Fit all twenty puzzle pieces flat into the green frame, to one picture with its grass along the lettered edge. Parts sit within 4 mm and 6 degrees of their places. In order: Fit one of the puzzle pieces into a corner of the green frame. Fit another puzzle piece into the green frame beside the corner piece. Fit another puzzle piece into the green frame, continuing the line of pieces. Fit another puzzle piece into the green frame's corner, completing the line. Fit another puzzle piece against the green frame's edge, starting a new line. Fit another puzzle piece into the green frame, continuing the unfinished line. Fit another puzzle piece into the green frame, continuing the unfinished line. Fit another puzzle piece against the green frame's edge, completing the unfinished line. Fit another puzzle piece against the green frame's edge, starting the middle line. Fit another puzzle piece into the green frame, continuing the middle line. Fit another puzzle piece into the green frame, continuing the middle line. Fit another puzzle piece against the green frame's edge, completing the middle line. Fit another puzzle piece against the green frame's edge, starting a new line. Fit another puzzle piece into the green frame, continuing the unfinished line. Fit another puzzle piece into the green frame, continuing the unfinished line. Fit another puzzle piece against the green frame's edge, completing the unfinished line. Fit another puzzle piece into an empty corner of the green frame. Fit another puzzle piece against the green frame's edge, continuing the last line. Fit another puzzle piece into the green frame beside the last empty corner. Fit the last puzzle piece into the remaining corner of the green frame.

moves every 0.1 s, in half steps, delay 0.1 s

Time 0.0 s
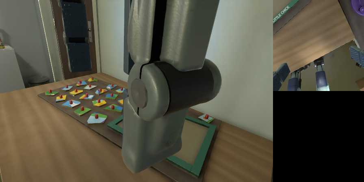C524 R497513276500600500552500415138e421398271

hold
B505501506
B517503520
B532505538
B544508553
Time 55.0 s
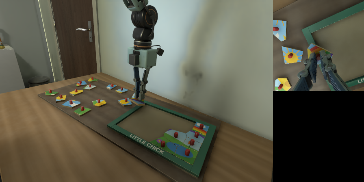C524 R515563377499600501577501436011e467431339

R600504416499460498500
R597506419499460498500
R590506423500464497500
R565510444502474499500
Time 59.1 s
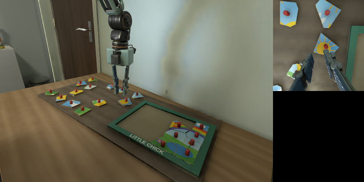C524 R483566402500600501594500465028e447430355

R396502584500502500500
R398502585500504500500
R397502583501504502500
R396502584
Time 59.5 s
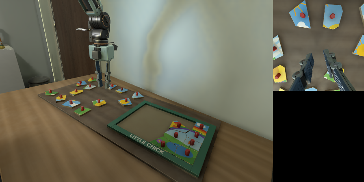C524 R460567420500600500593500463028e434434365

R396502584501502502500
R397504583500504500500
R400504581
R406506575501502502500
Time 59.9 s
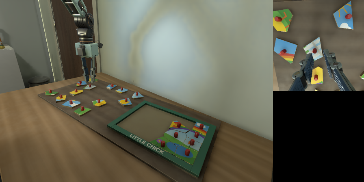C524 R440567436500600500592500461028e424440371

R431510554
R460516533
R482512516
hold
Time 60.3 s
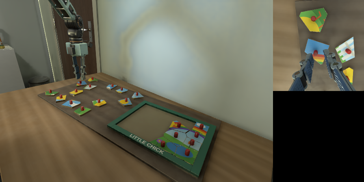C524 R424570449499600500592501460028e415450377

hold
hold
R501510502500502500500
R501520502
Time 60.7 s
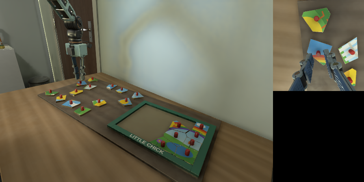C524 R424570449499600500592501460028e415450376

R500524500
R500516500
R500508500
R501504502502500499472
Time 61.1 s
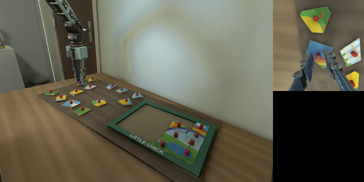C524 R424574449499600500591501460028e415453377

hold
hold
hold
hold
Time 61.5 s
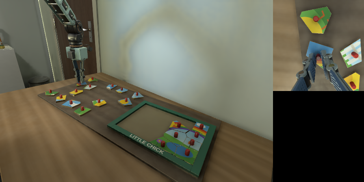C524 R424574449500600501591501460012e415453377

hold
R499496498
R499476498
R502456499
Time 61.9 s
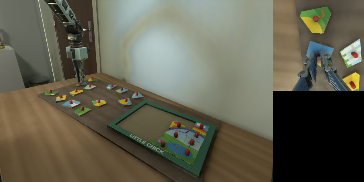C524 R424574449500600501591501460011e415452377

R518452487500498500500
R537464473498496501500
R568478454498494501500
R592490437500492500500
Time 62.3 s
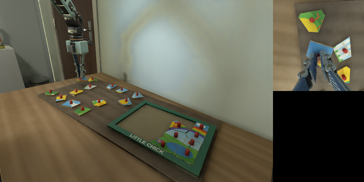C524 R428565446499600501592501461011e417444374

R599496429500492500500
R601496428497492500500e550468470
R599498429497492500500
R603498427499492498500
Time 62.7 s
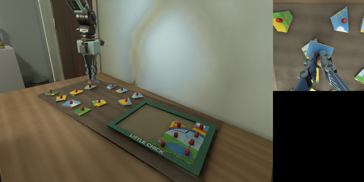C524 R452563430499600501595501468011e432435366

R601498428500492500500
R601498428498492501500
R603498427499492498500
R601498428499492498500
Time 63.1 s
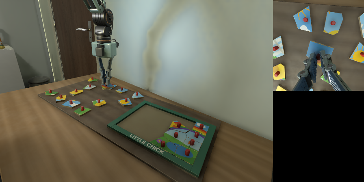C524 R471563416499600501596501473011e442432360

R601500425499492498500
R599500429500492500500
R599500429500492500500
R601500428499492498500
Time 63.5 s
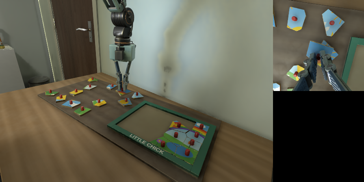C524 R496563399499600501598501480011e458431348

R603502427499492498500
R601504428500492500500
R603502427500492500500
R602502430500492497500
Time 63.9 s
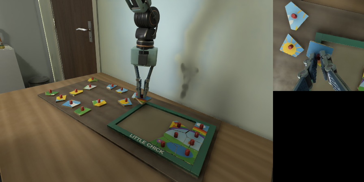C524 R518563383499600501599501486011e470435338

R598504430500492497500
R598504430500492500500
R598502430500492500500
R588504437499492498500
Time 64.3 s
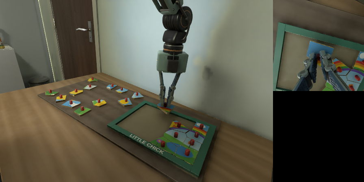C524 R540564368499600501600501492011e481443328

R568508451500494497500
R543516471500496497500
R521522488
R506526498
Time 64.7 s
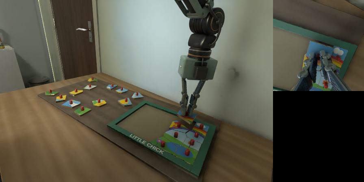C524 R552566359500600501600500496011e486449324

R500518500
R498506501
hold
hold
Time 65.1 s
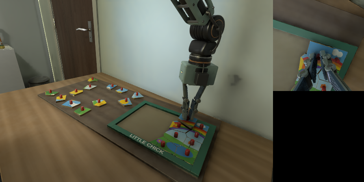C524 R553570358500600501600500496011e487451325

hold
R500502500
R498504501501500502500
R498510501
R500512500
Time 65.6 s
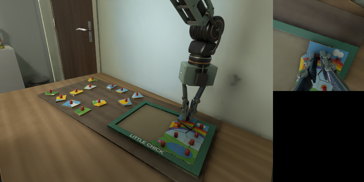C524 R553571359500600501600500496011e487452325

R500514500
R501510502
R501506502
hold
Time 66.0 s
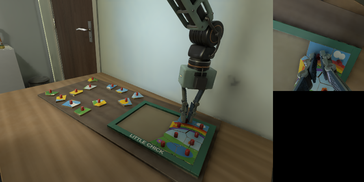C524 R553573359500600501600501496011e487454325

hold
R500502500500500500517
hold
hold
hold
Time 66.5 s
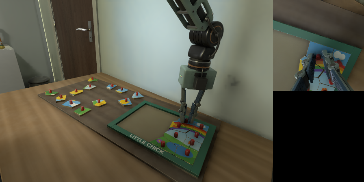C524 R553573359499600501600501496028e487454325

hold
hold
R500488500
R500468500
R493464507
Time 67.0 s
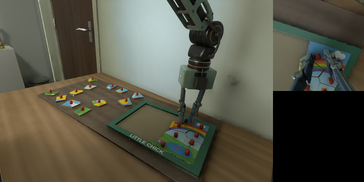C524 R553571359500600501600501496028e487452325

R476478522
R451494545501500502500
R428498568503500500500
R415496580503498500500
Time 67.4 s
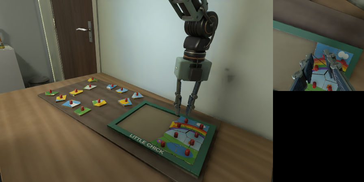C524 R547567364499600502600501496028e484447327

R410496584
R410498584503500500500
R410498584503500500500e453478548
R407498586503498500500e450482550
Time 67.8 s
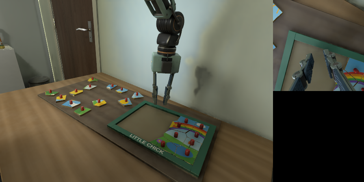C524 R526567384500600504600501497028e473439339

R407496586503498500500
R410498584
R412498583503498500500
R408500585
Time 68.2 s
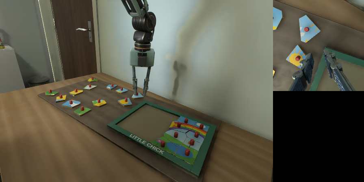C524 R506566402500600506600500498028e462437349

R408500585503500500500
R408500585503500500500
R410500584503498500500
R410502584503498500500
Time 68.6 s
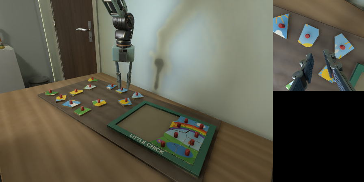C524 R486566421500600507600500498028e451439359

R410502587506498501500
R410502584
R408502585
R410504584503498500500
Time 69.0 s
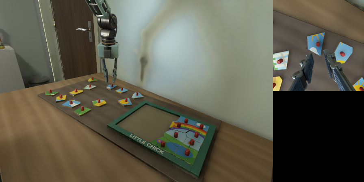C524 R468566437499600510600501499028e443442366

R410502584504498499500
R410502584
R415504580504500499500
R430508567
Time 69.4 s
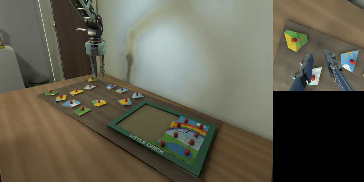C524 R446567457500599511600500500028e428455376

R451514545503498500500
R473514524
R488508511
R498500504503500500500
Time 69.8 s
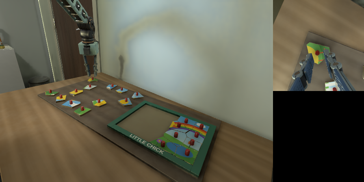C524 R437569465500599512600500501028e425462379

hold
hold
R501512502
R502522503
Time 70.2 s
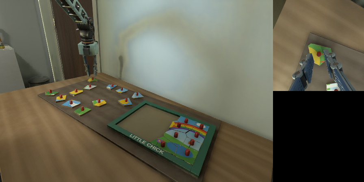C524 R437570466500599513600500501028e425462379

R503522500
R500514500
R500508500
R500504500500500500472
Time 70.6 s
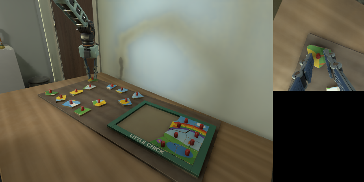C524 R437573466499599513600500501028e425465379

R500502500
hold
hold
hold
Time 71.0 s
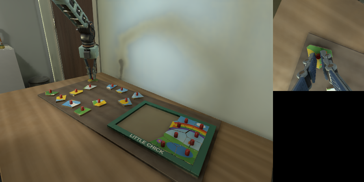C524 R437574466499599513600500501012e425465379

hold
R500496500
R500478500
R503456498500502500500
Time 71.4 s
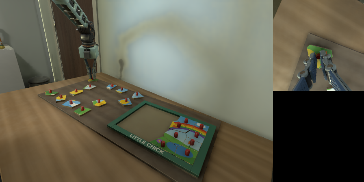C524 R437574466499599513600501501011e425465379

R513452481500510500500
R527462459498520501500
R548476429498534501500
R565488405498546501500
